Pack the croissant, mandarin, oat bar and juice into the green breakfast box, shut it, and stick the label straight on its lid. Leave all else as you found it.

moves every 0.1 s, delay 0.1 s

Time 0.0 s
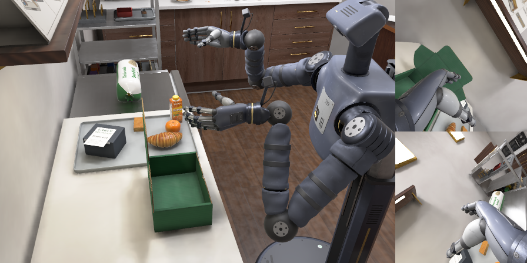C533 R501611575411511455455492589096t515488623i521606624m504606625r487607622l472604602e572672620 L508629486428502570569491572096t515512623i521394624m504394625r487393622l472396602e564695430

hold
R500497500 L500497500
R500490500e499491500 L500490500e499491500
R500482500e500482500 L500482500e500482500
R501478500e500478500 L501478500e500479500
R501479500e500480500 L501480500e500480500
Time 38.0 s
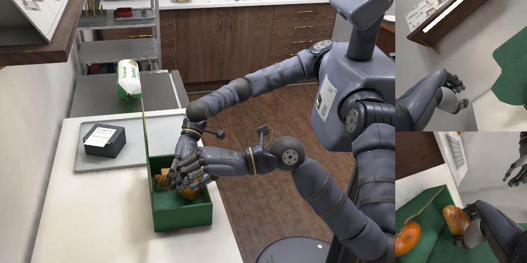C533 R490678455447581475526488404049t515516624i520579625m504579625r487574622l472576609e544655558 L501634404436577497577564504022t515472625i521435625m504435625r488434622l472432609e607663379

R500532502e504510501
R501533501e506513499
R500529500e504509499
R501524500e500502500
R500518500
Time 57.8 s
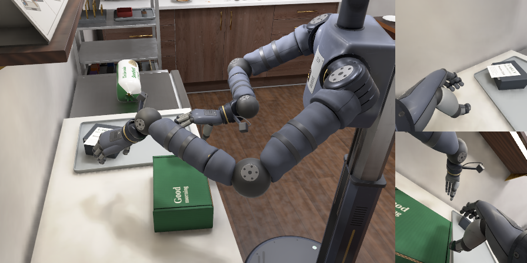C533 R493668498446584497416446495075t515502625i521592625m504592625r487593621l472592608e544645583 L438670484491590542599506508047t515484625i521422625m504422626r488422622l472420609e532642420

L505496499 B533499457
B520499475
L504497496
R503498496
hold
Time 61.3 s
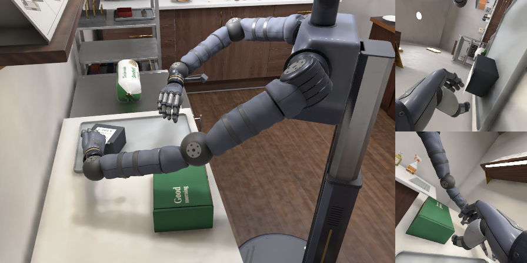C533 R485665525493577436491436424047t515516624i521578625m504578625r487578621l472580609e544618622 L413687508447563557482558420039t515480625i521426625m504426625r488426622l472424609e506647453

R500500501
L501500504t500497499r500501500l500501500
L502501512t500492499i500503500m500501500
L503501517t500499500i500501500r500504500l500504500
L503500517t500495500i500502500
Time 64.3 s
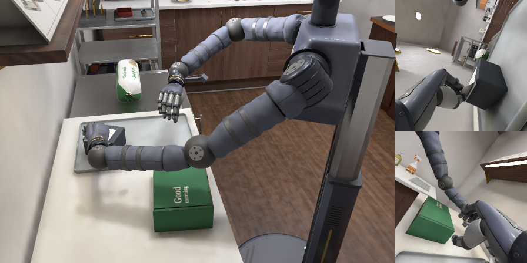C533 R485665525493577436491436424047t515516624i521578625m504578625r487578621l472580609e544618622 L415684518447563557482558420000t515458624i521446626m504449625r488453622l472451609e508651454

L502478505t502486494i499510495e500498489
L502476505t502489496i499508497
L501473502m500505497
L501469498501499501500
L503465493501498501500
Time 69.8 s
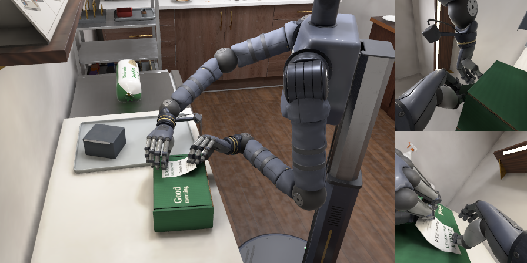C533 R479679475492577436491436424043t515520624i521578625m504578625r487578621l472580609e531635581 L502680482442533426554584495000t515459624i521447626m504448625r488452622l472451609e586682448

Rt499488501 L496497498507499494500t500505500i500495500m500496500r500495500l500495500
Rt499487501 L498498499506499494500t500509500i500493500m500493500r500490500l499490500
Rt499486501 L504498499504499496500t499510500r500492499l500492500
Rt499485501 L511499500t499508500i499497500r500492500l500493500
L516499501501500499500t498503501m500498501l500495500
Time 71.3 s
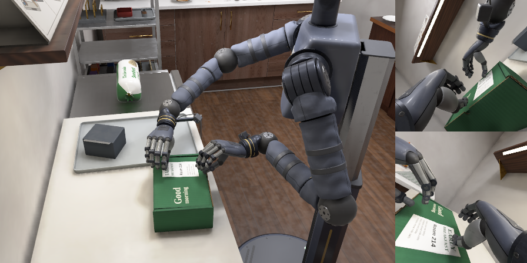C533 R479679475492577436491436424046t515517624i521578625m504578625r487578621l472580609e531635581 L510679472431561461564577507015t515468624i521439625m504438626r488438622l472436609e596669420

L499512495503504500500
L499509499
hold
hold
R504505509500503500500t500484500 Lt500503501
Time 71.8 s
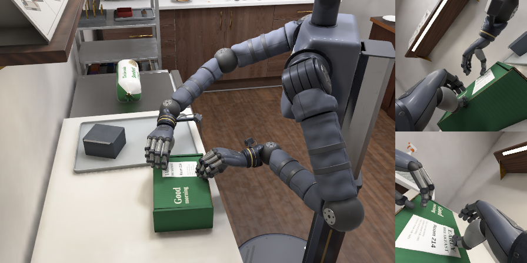C533 R479678475492576436491436424046t514516624i521578625m504578625r487578621l472580609e531635581 L510683470428563472564577507013t515466623i521439625m504438626r488438622l472436609e594663412

R511504515500505500500 Lt500504502
R519505514500509500500
R525506508500512500500t501486500 Lt500505502
R529506504500513499500t503486500 Lt501506501
R530506503500513499500t505486500 Lt501507501
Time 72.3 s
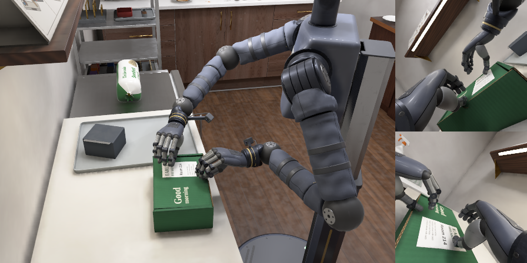C533 R486678480484576437482435426047t512516624i521578625m504578625r487578621l472580609e535637593 L510683470428563472564577507012t514465624i521439625m504438626r488438622l472436609e595663412

R530507503500513499500t506487500
R529507501500513499500t506488500 Lt501508502
R523506494500510499500t506488500
R515505487500507499500t506488500 Lt502508502
R505505481t506489501 Lt502509502
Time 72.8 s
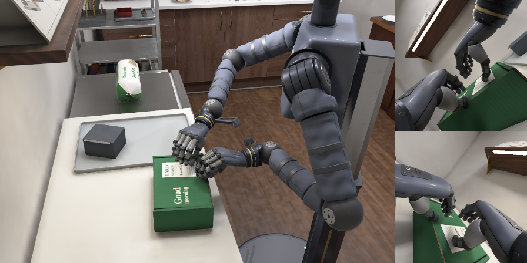C533 R499679480470576443465435432047t513515623i521578625m504578625r487578621l472580609e541644600 L510682470428563472564577507013t514466624i521439625m504438626r488438622l472436609e594664412

R496505480t506490501
R485505485t505492501
R476505491t503494500 Lt502509501
R471505495t499495500 Lt502510501
R470505497t496495501
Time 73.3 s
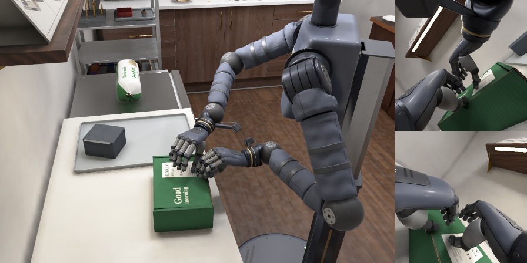C533 R496679472469577444463436433050t523513624i521578625m504578625r487578621l472580609e538643592 L510682470427563471564577507013t515466624i521439625m504438626r488438622l472436609e594664412

R470503498t495495501
R471503498t493495501 Lt502510502
R471503498t492495500
R473503498t491495500 Lt502510502
R482503499t490494500 Lt501511502
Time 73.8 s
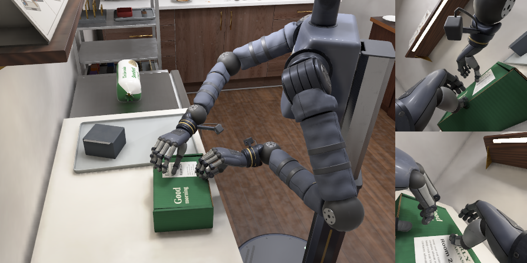C533 R481678470470577443463436433047t521516624i521578625m504578625r487578621l472580609e535640585 L510682470427563471564577507014t515467624i521439625m504438626r488438622l472436609e594664412

Rt491494500
Rt493494500
Lt501511503
R498501502 L499501501
R498492503 L498490501
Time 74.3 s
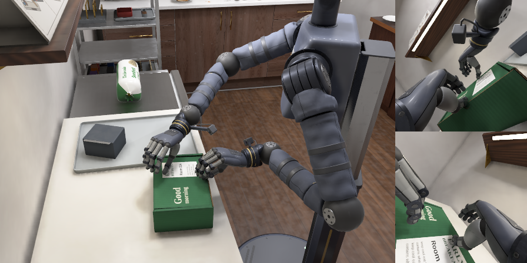C533 R477678469469577443463436433047t514516624i521578625m504578625r487578621l472580609e534640583 L510682470427563472564577507014t515467624i521439625m504438626r488438622l472436609e594664412

R500482506501502500500t498490500i500505500m500504500r500505500l500504500 L498478501t501511502
R507478517501505500500t502488500i500513500m500513500r500513500l501509500 L498471500t500502500
R514479529500508500500t504484500i500520500m500520500r500520500l500515497e502484533 L499472500t499493498
R518483537500511500500t504481499i500520500m500523500r500520500l500517494 L500482501t499491498
R519485540501512499500t503487499m500516500 L500494501
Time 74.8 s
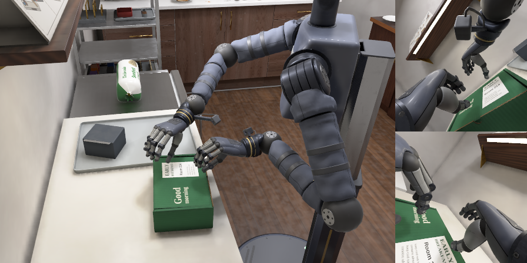C533 R479670477465577447458436436075t512501624i521591626m504590625r487591622l473590609e533633593 L508671470428563472564576507022t516475626i521439625m504438626r488438622l472436609e594664412

R519486541501512499500i500507499r500508500l500508496
R518486540501512499500i500503499r500504500l500504498e514491534
R517487536501511499500e512489528
R514489530501509499500e511491523
R508494517501505499500e507497512
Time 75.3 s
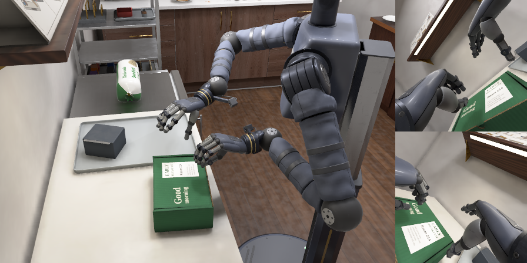C533 R489662499455578457443437446096t515488623i521603625m504606625r487607622l472604602e540628612 L508670470428563471564577507015t515469625i521439625m504438626r488438622l472436609e594664412

R502499505i500503499e502499503
hold
hold
hold
hold
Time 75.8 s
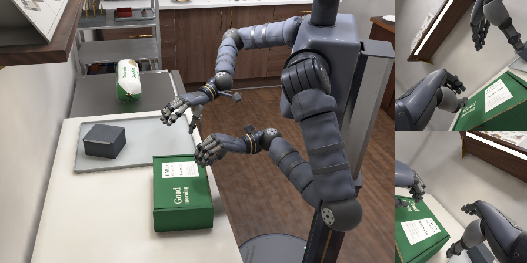C533 R491660504454579460440438448096t515488623i521605625m504606625r487607622l472605602e542627615 L508670470428563471564577507015t515469625i521439625m504438626r488438622l472436609e594664412

R502494514 L497490501499495504500t500508500i500491500m500492500r500491500l500492500
R503489527 L493481501498490507500t500516500i500483500m500485500r500486500l500487500
R505486534 L492478502498489508500t500523500i500476500m500482500r500481500l498477500
R505485536e520481529 L492479502498489508500t500526500i500474500m500479501r500477500l500476498e491520527
R505487534e521481527 L492479501498489509500t500526499i500478500m500473500r500477501l500477494e488519528
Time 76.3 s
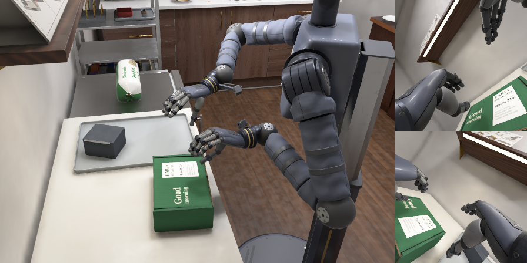C533 R492656513453579460441438448096t515488623i521605625m504606625r487607622l472605602e547623624 L506663470427556462556582512045t515483625i521422626m504424626r488424622l472421610e594670421

R504489528e521484523 L491478500498489509500t500521498i500481498m500476499r500476500l501486494e488517529
R502493516 L491479500497488508500r500485499l500491495e487515529
L492481500498489507500m500494499
R500500501 L495488500499494505500
Ll500501501
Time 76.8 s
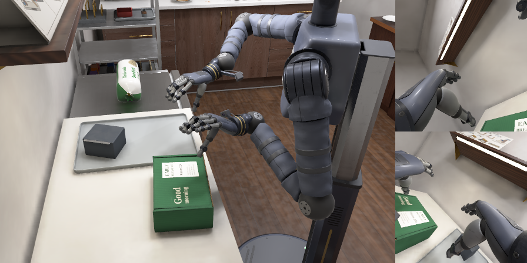C533 R494652526454579459441438448096t515488623i521605625m504606625r487607622l472605602e555616634 L502651469429543444540590519096t515512623i521395624m504394625r488394622l472397602e586679436

R500500499
L500500500500500500500l500500501
L500500500l500499499
hold
hold
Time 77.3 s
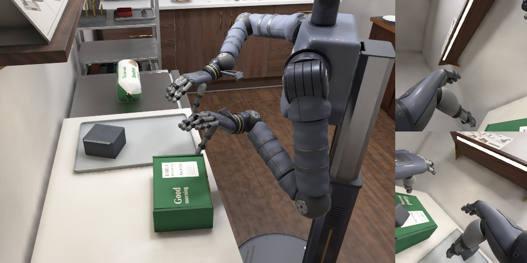C533 R494652525454579460441438448096t515488623i521605625m504606625r487607622l472605602e555616634 L501650469430541442538591519096t515513623i521394624m504394625r488393621l472398603e586680437

hold
hold
hold
hold
hold
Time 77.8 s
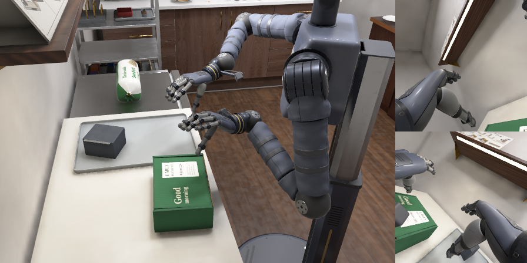C533 R494652525454579460441438448096t515488623i521605625m504606625r487607622l472605602e555616634 L501650469430541442538591519096t515513623i521394624m504394625r488393621l473399604e586680437

hold
hold
hold
hold
hold
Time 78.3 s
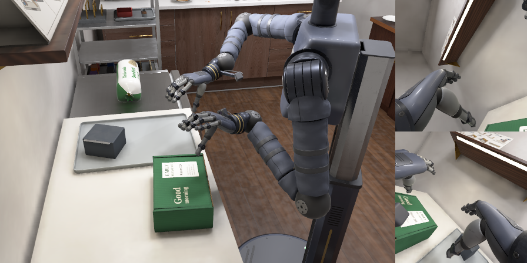C533 R494652525454579459441438448096t515488623i521605625m504606625r487607622l472605602e555616634 L501650469430541442538591519096t515513623i521394624m504394625r488393621l473399604e586680437

done
